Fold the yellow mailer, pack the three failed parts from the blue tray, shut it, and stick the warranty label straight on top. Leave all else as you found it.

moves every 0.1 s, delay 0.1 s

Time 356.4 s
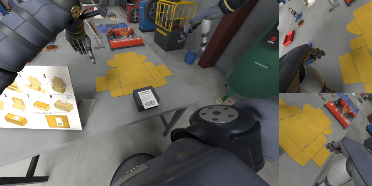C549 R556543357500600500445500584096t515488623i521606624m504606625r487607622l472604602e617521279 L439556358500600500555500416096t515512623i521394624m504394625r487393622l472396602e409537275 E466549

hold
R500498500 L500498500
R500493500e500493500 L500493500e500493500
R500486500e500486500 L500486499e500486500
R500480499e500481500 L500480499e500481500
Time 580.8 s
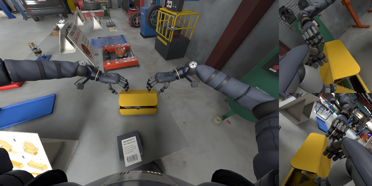C549 R521600342462593498407462496055t515512625i521582626m504581626r488582622l472584609e614572288 L472600341537593499407537502054t515488625i521419625m504419626r487418622l473416609e383535291 E500549

R500500500
L500500500
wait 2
R500500499
hold
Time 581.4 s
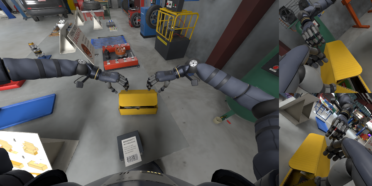C549 R521600342462593498407462496055t515512625i521582626m504581626r488582622l472584609e614572289 L472599341537593499407537502054t515488625i521419625m504419626r487418622l473416609e383534291 E500549

R500500499
hold
hold
R499493500500503493500 L480505497500499493500
R498487501500507486500 L460510494501498486500
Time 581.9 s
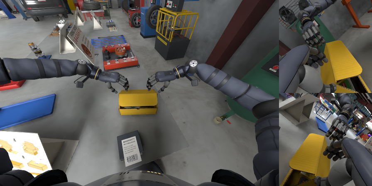C549 R521600342462593498407462496055t515512625i521582626m504581626r488582622l472584609e614572288 L472600341537593499407537502054t515488625i521419625m504419626r487418622l473416609e383534291 E500549

R495484500500509485500 L453516493501497485500
R494485499500510486500 L460523494500497487500
R494491499500513491500 L477533497499499492500
R493497499500516496500 L491539500500500497500
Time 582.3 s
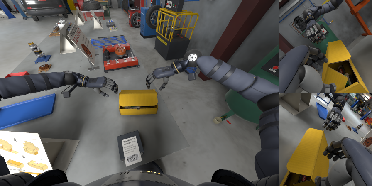C549 R521594342482598501402482508055t515512625i521582626m504581626r488582622l472584609e614562292 L456606339555583501417555499054t515488625i521419625m504419626r487418622l473416609e373548281 E500549

R491500499499517499500e502488499 L500539500e506517511
R488500497500518500500e501489500 L503537500e508514511
R487500496500518500500 L505534500e508515510
R487501496500518500500 L506529500e507514508
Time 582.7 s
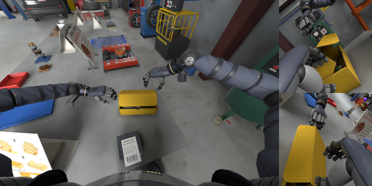C549 R516593341487599505406486532055t515512625i521582626m504581626r488582622l472584609e613557292 L454622339558582501418558499054t515488625i521419625m504419626r487418622l473416609e374556283 E500549

R487501497500518500500 L505516500
R488501497500518500500 L502505500
R487501496501518500500
R486501495501518501500
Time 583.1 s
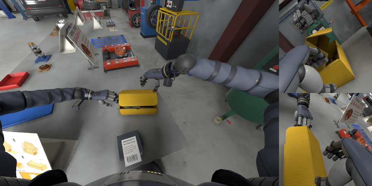C549 R511593340489599508418486556055t515512625i521582626m504581626r488582622l472584609e611554294 L456630339557582501418557499054t515488625i521419625m504419626r487418622l473416609e376560286 E500549

R486502495502518502500
R485503495503518502500
R485504495504518502500e479505515
R484505494505517502500e477505516
